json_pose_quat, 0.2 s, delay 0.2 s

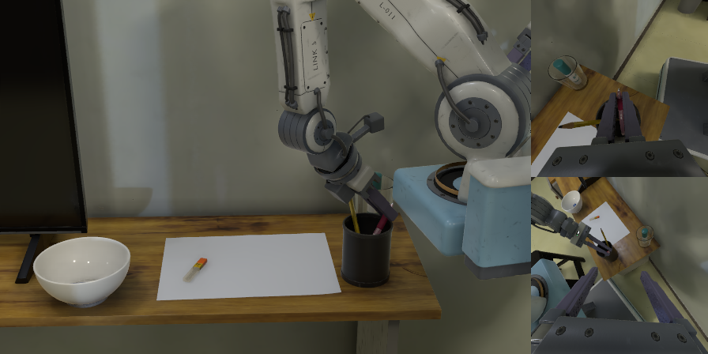R 518 52 760, 18 55 -82, 67 -67 -31, 80. L 520 210 579, 26 -63 -73, -93 -37 -1, 10. Camera -485 627 1105, 90 -19 -40, -21 -98 -1
{"right": {"position": [0.518, 0.052, 0.760], "rotation": [0.240, -0.896, -0.324, -0.185], "gripper": 0.080}, "left": {"position": [0.520, 0.210, 0.579], "rotation": [0.203, 0.769, -0.524, 0.305], "gripper": 0.010}}

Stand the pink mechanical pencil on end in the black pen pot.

{"left": {"position": [0.517, 0.208, 0.588], "rotation": [0.223, 0.757, -0.516, 0.333], "gripper": 0.008}}
